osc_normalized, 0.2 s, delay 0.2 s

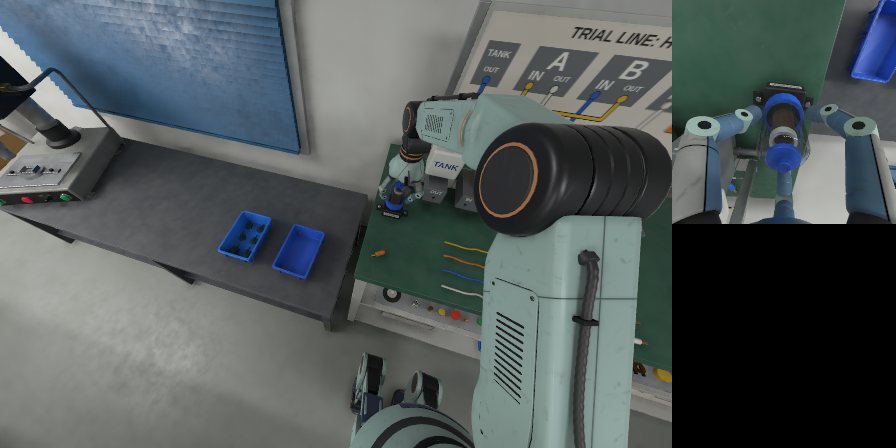R 549 194 90, 0 0 -100, 38 92 1, 58, tips 0 -37 146, 32 18 147, -32 19 146. Base. Camera 44 231 647, 51 17 -84, 31 -95 0

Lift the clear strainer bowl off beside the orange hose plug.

[0.001, -0.004, 0.002, -0.007, 0.013, -0.680, 0.18, 0.000, 0.000, 0.000, 0.000, 0.000, 0.000, 0.000, 0.000, 0.000, 0.000, 0.000, 0.000]
